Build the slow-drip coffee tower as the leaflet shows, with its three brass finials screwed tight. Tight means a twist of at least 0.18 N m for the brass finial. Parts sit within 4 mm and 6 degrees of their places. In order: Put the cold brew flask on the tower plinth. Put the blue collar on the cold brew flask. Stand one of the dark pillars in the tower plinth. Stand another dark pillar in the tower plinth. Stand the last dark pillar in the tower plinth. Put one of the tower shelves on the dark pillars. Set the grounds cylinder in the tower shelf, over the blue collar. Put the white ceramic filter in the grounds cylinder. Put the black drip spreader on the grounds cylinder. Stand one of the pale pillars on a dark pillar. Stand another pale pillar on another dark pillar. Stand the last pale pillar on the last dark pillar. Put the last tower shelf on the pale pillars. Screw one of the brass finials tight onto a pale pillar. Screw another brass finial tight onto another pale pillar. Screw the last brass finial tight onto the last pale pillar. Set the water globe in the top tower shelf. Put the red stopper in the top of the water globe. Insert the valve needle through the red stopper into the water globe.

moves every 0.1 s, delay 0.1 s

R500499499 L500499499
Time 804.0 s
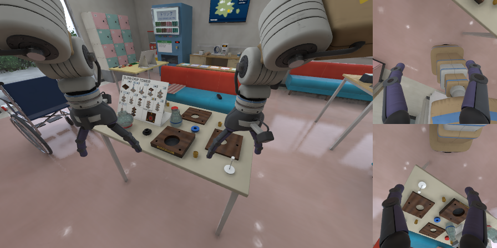C535 R534572316500600500401500489126t500426646i500574647e581492286 L445568314500600500599500511126t500575646i500426647e413490268 E494535

R500497499e499502504 L500497499
R500491499e501502508 L500491498e500496503
R500483498e502498510 L500483498e500489503
R500476498e500493510 L500476498e501484503
R500471498e498488507 L500471499e503480502
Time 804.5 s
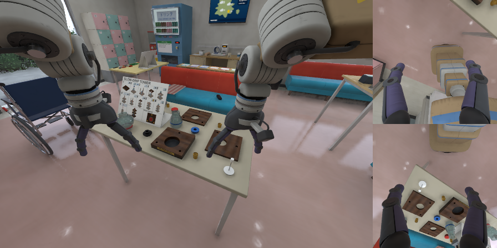C535 R534572316500600500401500489126t500426646i500574647e581496289 L445567314500600500599500511126t500575646i500426647e413492269 E494535

R500472499e498484505 L500472499e503480502
R500474499e497481502 L500474499e503480502
R500478499e497480501 L500478499e502481502
R500477498e498479500 L500477499e502481502
R500477499e498478500 L500476499e502481503
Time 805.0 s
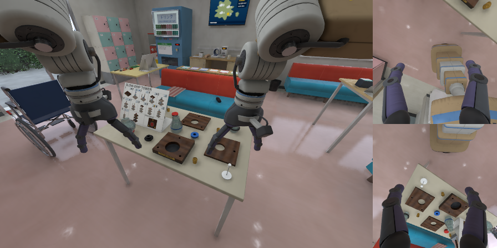C535 R534570318500600500401500489126t500426646i500574647e581499292 L445566316500600500599500511126t500575646i500426647e413493271 E494535

R500476499e498477499 L500476498e502481503
R500477499e498479500 L500478498e501482503
R500479498e498480501 L500480499e501483504
R500483499e499481502 L500483499e499485505
R500490499e499488502 L500489499e499492506
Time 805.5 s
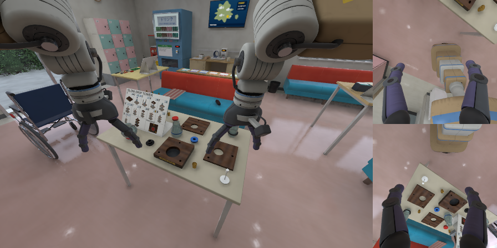C535 R534571319500600500401500489126t500426646i500574647e580499293 L445567317500600500599500511126t500575646i500426647e413495273 E494535

hold
hold
hold
hold
R500498498
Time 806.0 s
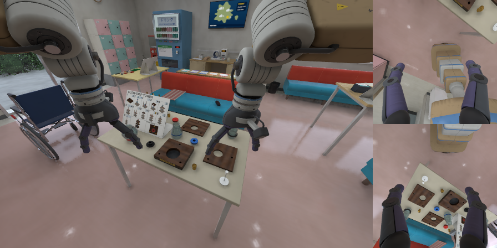C535 R534572319500600500401500489126t500426646i500574647e581499293 L445568317500600500599500511126t500575646i500426647e412495274 E494535

L500499498 B501501499
B505502497
B511504493
B517507489
B523509485
B528511482
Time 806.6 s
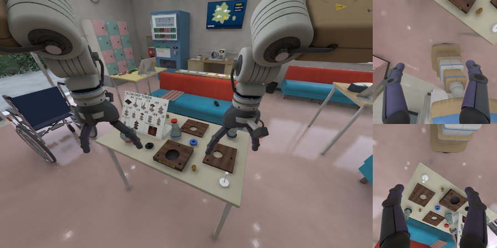C535 R534572320500600500401500489126t500426646i500574647e580499294 L445568318500600500599500511126t500575646i500426647e412496275 E494535

B533513479
B538515475
B540515474
B543516472
B545517471
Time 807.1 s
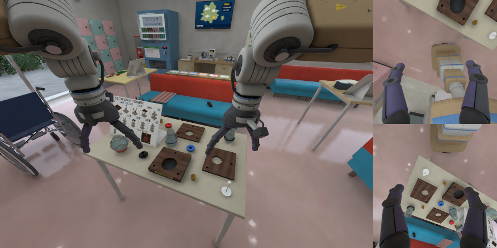C535 R534572320500600500401500489126t500426646i500574647e581499294 L445568318500600500599500511126t500575646i500426647e412495275 E494535

B546518471
B547518470
B545517471
B545517471
B542516473
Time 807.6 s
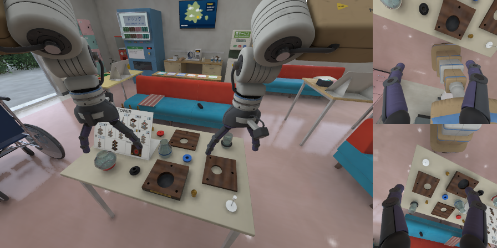C535 R534572319500600500401500489126t500426646i500574647e581499293 L445568317500600500599500511126t500575646i500426647e412495274 E494535

B538514476
B534513478
B529512481
B524510484
B519507488
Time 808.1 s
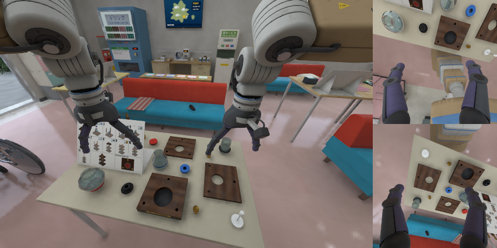C536 R534572319500600500401500489126t500426646i500574647e581498293 L445568317500600500599500511126t500575646i500426647e412495273 E494535

B513505492
hold
hold
hold
hold
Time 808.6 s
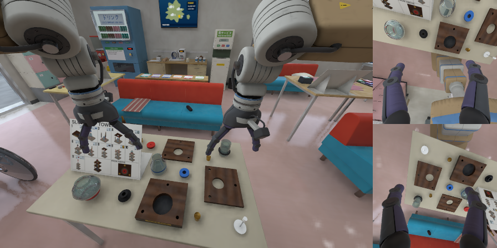C536 R534572319500600500401500489126t500426646i500574647e581498293 L445568317500600500599500511126t500575646i500426647e412495273 E494535

hold
hold
hold
hold
E502504
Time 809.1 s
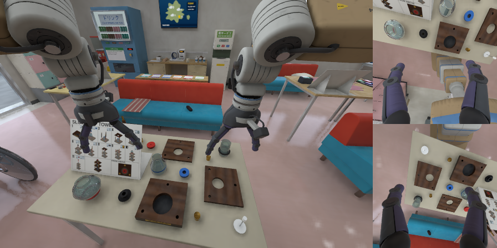C535 R534572319500600500401500489126t500426646i500574647e581499293 L445568317500600500599500511126t500575646i500426647e412495274 E494535

E512523
E527549
E538570
E539571
E528551
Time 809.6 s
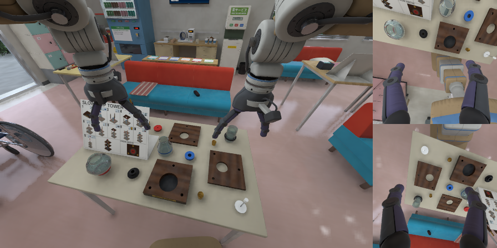C544 R541569318500600500400500497126t500426646i500574647e586495288 L452565323500600500600500503126t500575646i500426647e416492282 E498544

hold
hold
hold
hold
hold
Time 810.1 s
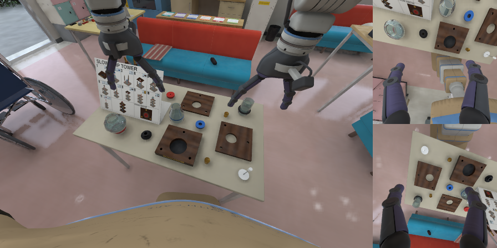C554 R550566315500600500400500507126t500426646i500574647e591492282 L462562329500600500600500493126t500575646i500426647e422489293 E504554

hold
L500500499499495500500t500495500i500506500
L501501501498489500500t500488500i500512500e509498500
L502504503497484500500t500488500i500512500e513497499
L503506505496480500500t500490500i500511500e514500501
L504510508495476499500t500493500i500511500e515505504
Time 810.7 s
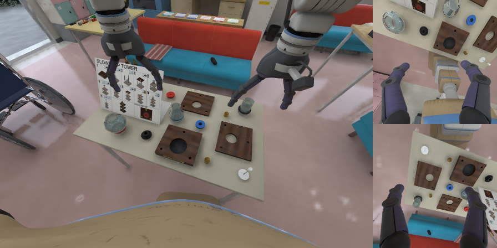C554 R550566315500600500400500507126t500426646i500574647e591492282 L462563331500600496599500510108t500562646i500438647e424488292 E504554

L505512510495475498500t500495500i500511500e513508507
L505513511496475498500t500495500i500510500
L505513512496475498500t500494500i500504500
L506514512496475497500t500493500i500504500
L506515512496475497500t500501500i500504500
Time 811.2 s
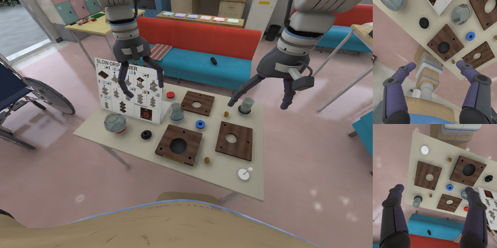C554 R550566315500600500400500507126t500426646i500574647e591492282 L465570337507599488585501553085t500553646i500451647e429493296 E504554

L506515512497475496500t500494500i500517499
L506516512497474496500t500498500i500501500
L505516512497474496500i500498500
L505516512498475496500t500499500i500492500
L506516512498475495500
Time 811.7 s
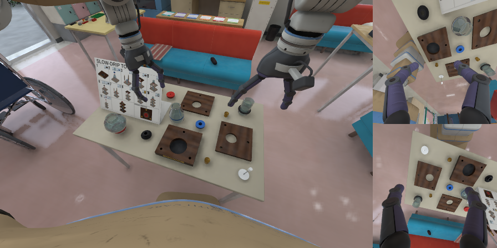C554 R550566315500600500400500507126t500426646i500574647e591492281 L469579344518597487553501585076t500549647i500456647e429503303 E504554

L506516512499474495500
L506516512499475495500
L506516511500475494500
L507517511500474494500
L506516511500474494500
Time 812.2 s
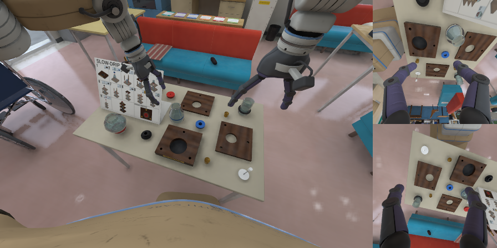C554 R550566315500600500400500507126t500426646i500574647e591492281 L473588351531595497510500599078t500548647i500453647e422514307 E504554

L507517511501474494500
L507517511501475495500
L507518511502475495500
L507517511502475495500
L506518510503474494500
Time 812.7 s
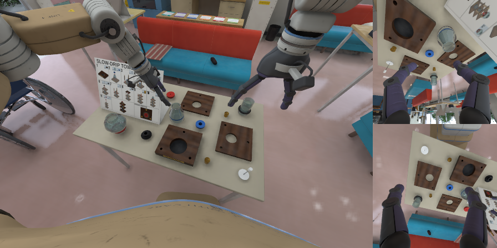C554 R550566315500600500400500507126t500426646i500574647e591492281 L476597358537592514465500594078t500548647i500453647e415525308 E504554

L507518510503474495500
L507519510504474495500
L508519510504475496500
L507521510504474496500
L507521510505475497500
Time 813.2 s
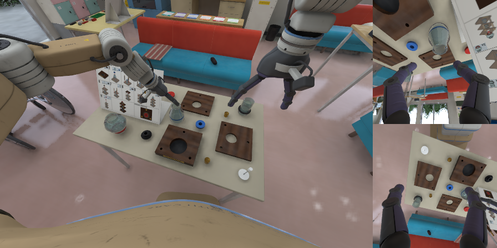C554 R550566315500600500400500507126t500426646i500574647e591492281 L480608365533588535427501569078t500548647i500453647e413536309 E504554

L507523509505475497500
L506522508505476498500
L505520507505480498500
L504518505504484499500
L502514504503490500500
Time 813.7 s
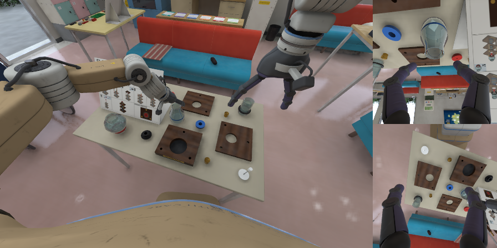C554 R550566315500600500400500507126t500426646i500574647e591492281 L483619370520583552406501534078t500548647i500453647e421546309 E504554

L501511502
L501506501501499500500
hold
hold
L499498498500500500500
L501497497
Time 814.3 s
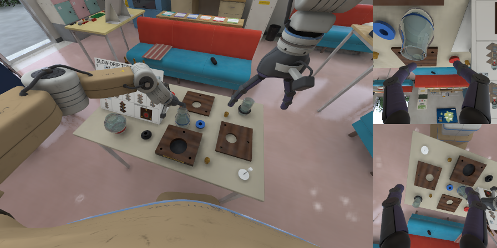C554 R550566315500600500400500507126t500426646i500574647e591492281 L483624372516582555404500528078t500548647i500453647e425550309 E504554

L508494490
L516490482
L520490478
L518494480
L512502487
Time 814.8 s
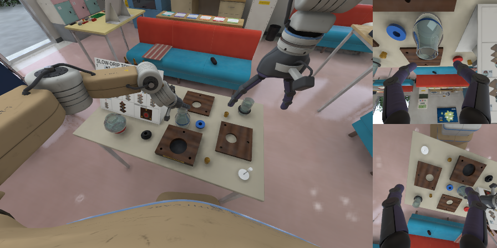C554 R550566315500600500400500507126t500426646i500574647e591492281 L489621365516582555404500528078t500548647i500453647e427549309 E504554

L506508495
L501506500
hold
L499499499
hold
hold
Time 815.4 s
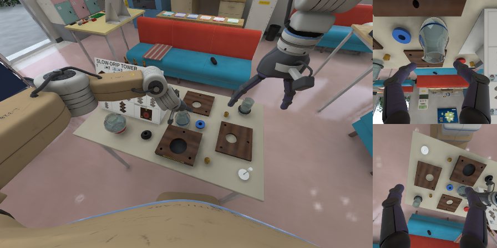C554 R550566315500600500400500507126t500426646i500574647e591492281 L492623363516582555404500528078t500548647i500453647e430551309 E504554

hold
L499498498
L499497498
hold
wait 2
L501509502t500495500i500505500
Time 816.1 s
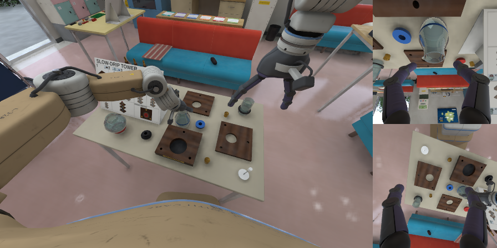C554 R550566315500600500400500507126t500426646i500574647e591492281 L492623363516582555404500528078t500548647i500453647e430551309 E504554

L502520505
L502524506i500505500
L501519505t500496500i500505500
L501511502t500496500i500505500
Lt500496500i500505500
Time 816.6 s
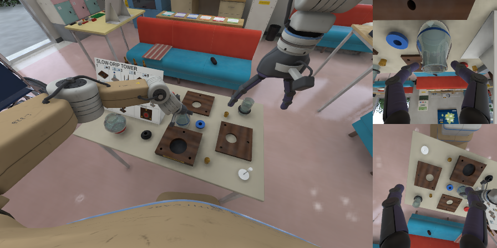C554 R550566315500600500400500507126t500426646i500574647e591492281 L493633366516582555404500528066t500541647i500459647e433555308 E504554

Lt500495500i500505500
Lt500495500i500505500
Lt500495500i500505500
Lt500494500i500505500
Lt500494500i500505500
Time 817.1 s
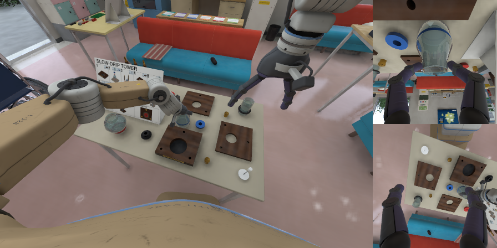C554 R550566315500600500400500507126t500426646i500574647e591492281 L493633366516582555404500528051t500534647i500466647e433556308 E504554

Lt500495499i500506499
Lt500487496i500519495
Lt500479493i500532489
Lt500477492i500535487
L499498498t500476492i500536487
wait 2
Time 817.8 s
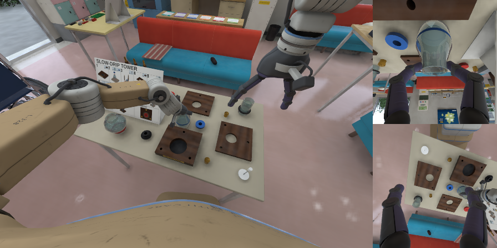C554 R550566315500600500400500507126t500426646i500574647e591492281 L493633366516582555404500528047t500531646i500468646e433556308 E504554

L499490499
L499482498e499488503
L499475496500503500500
L498471491500507500500
L497472480500510500500
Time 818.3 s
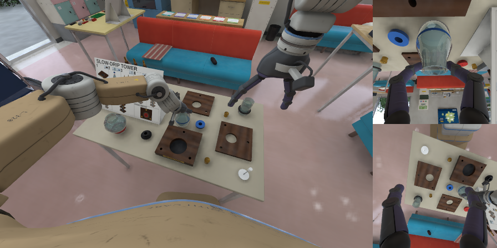C554 R550566315500600500400500507126t500426646i500574647e591492281 L492627365517582555404500529047t500531646i500468646e431552309 E504554

L495475467500513500500
L494480452500514500500
L492483443500515500500
L492486439499515500500e475493497
L493490443499515500500e480493497
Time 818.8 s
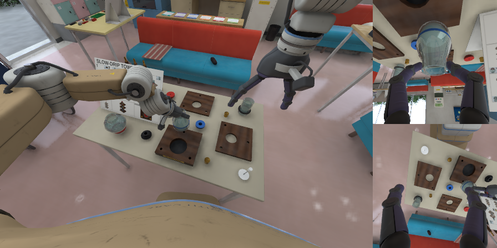C554 R550566315500600500400500507126t500426646i500574647e591492281 L490616347529581550413500550046t500531646i500468646e417547309 E504554

L494495451499514500500
L495500463499513501500
L497507476499511501500
L499513487500508500500
L499514494500505500500
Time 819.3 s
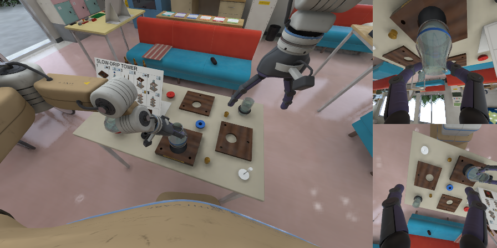C554 R550566315500600500400500507126t500426646i500574647e591492282 L488615325539582542427500568046t500531646i500468646e409547307 E504554

L499512497
L500507498
hold
hold
hold
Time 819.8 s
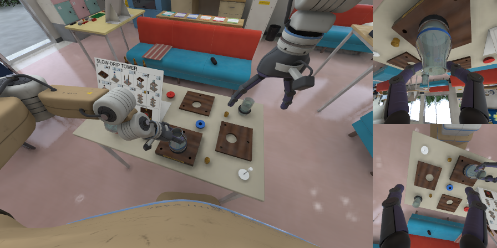C554 R550566315500600500400500507126t500426646i500574647e591492282 L488621324541582540430500571046t500531646i500468646e407552305 E504554

hold
hold
L501498499
hold
hold
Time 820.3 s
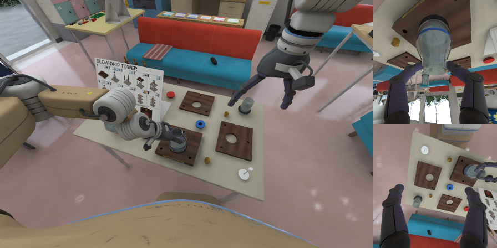C554 R550566315500600500400500507126t500426646i500574647e591492282 L488621324541582540430500571046t500531646i500468646e407552305 E504554

hold
L500503500
L499509501
L499511500499500500500
L499510499
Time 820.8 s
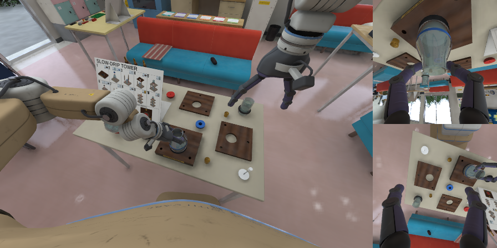C554 R550566315500600500400500507126t500426646i500574647e591492282 L488623324541582540430500572046t500531646i500468646e406554305 E504554

L500509499
L500508499
L500504499
hold
hold
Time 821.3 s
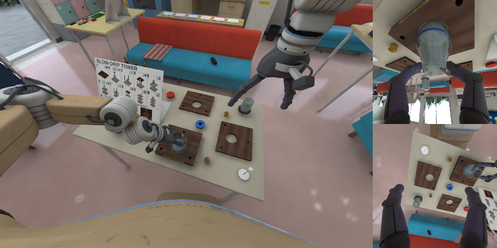C554 R550566315500600500400500507126t500426646i500574647e591492282 L488628324541582539430500572046t500531646i500468646e406557303 E504554

hold
L500501499
L500505499
L500507499
L500506499
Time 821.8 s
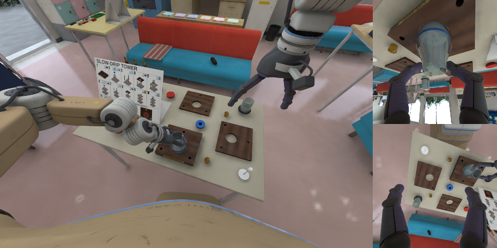C554 R550566315500600500400500507126t500426646i500574647e591492282 L488629325541582539430500572046t500531646i500468646e405558303 E504554

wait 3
Lt500482495i500528492
Lt500494499i500510499
L500498499t500501500i500499500
Lt500503500i500497500
Lt500505500i500495500
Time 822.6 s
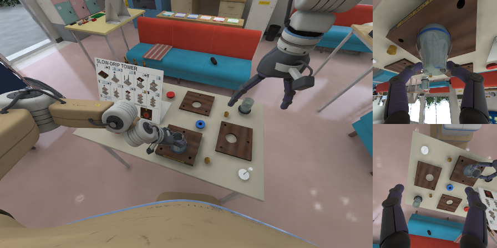C554 R550566315500600500400500507126t500426646i500574647e591492282 L488631325541582539430500572049t500532646i500467647e405560303 E504554

L500497498t500513500i500488500
L498491497t500511500i500490500
L496483496t500507500i500494500
L496477495t500501500i500499500
L497475496
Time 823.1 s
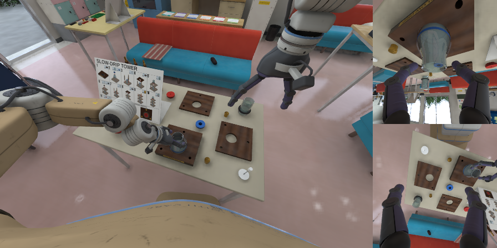C554 R550566315500600500400500507126t500426646i500574647e591492282 L487628324541582539430500572073t500545646i500456647e404558303 E504554

L499475497e503478507
L500477499
L501484499
L500493499
hold
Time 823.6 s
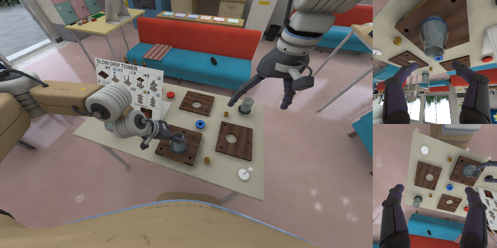C554 R550566315500600500400500507126t500426646i500574647e591492282 L486617323541582540430500572072t500544646i500456647e405549306 E504554

hold
hold
B500501499
B502506492
B505517480
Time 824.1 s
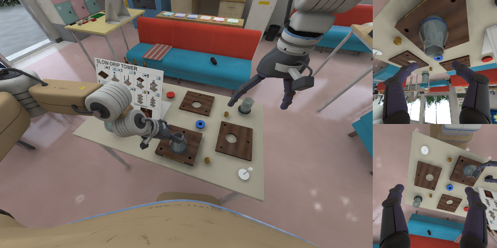C554 R550566315500600500400500507126t500426646i500574647e591492282 L486617323541582539430500572072t500544646i500456647e405548305 E504554

B508530465
B512542450
B515550439
B518557430
B519561426
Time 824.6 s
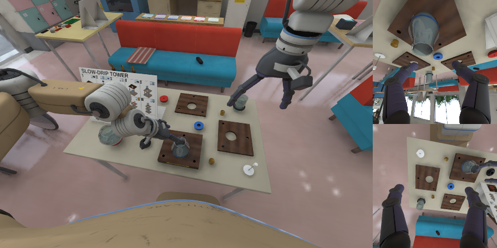C554 R549566316500600500400500507126t500426646i500574647e592492284 L486617324541582539430500572072t500544646i500456647e406549303 E504554

B520563424
B519561425
B518558430
B515551439
B512541451
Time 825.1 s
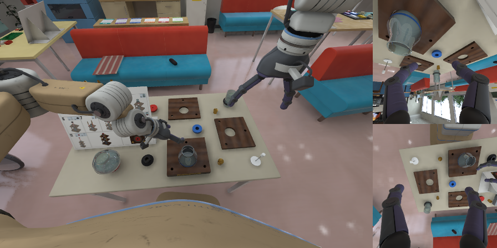C554 R550566316500600500400500507126t500426646i500574647e593492283 L487617323541582539430501572072t500544646i500456647e407549303 E504554

B509531462
B505517479
hold
hold
hold
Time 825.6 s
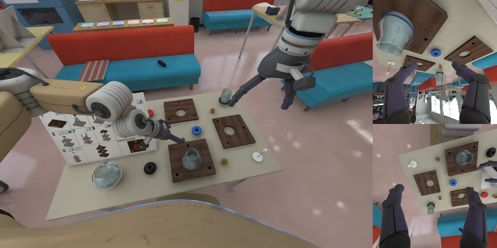C554 R550566315500600500400500507126t500426646i500574647e592492281 L487617323541582539430500572072t500544646i500456647e406548306 E504554

hold
hold
hold
hold
L509505507t500504500i500497500
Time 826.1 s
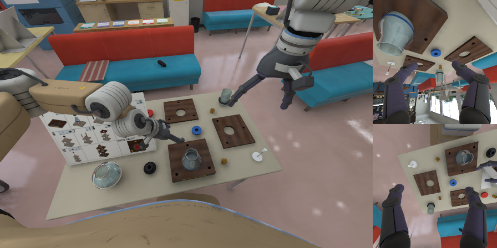C554 R550566315500600500400500507126t500426646i500574647e591492282 L486617323541582539430500572072t500544646i500456647e406549306 E504554

L518513517
L528521527t500503500
L534526533
L538533537501501500500
L538537537
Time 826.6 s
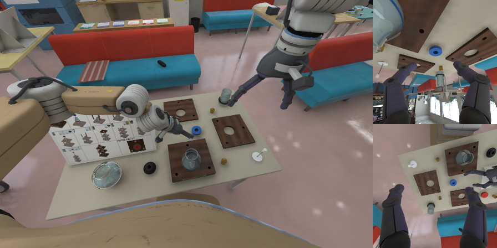C554 R550566315500600500400500507126t500426646i500574647e591492282 L498627336540583539430501572078t500548646i500453647e414555307 E504554

L531537530
L522533521502500499500
L513526512
L506517506
L502508502
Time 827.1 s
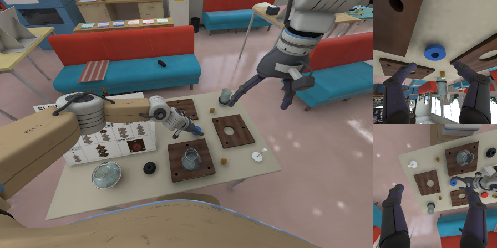C554 R550566315500600500400500507126t500426646i500574647e591492281 L510644348541582539431500572078t500548646i500453647e431565305 E504554

hold
L500499499
L500499499
hold
hold
hold
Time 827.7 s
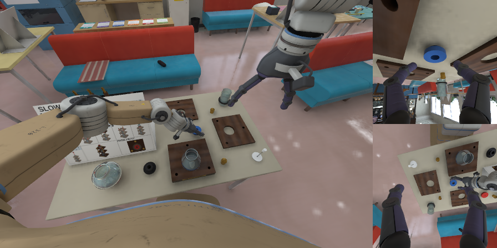C554 R550566315500600500400500507126t500426646i500574647e591492282 L511646348541582540431500572078t500548646i500453647e433566304 E504554

L499498499
L498498499
hold
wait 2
L501508501t500494500i500505500
L503516502
